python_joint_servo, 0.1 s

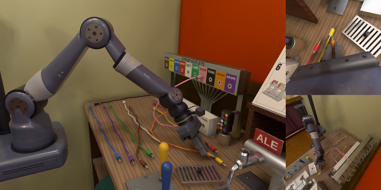R joints 24 54 73 -45 26 66, 621 -328 911, 36 -50 -79, -81 -58 0, 13. Torso joints 518. Base. Camera 164 -813 1335, 38 86 -32, 91 -41 0
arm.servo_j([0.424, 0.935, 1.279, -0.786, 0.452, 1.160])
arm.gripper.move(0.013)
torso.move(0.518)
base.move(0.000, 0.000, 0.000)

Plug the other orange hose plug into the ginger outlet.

arm.servo_j([0.474, 0.821, 1.414, -0.696, 0.393, 1.007])
arm.gripper.move(0.000)
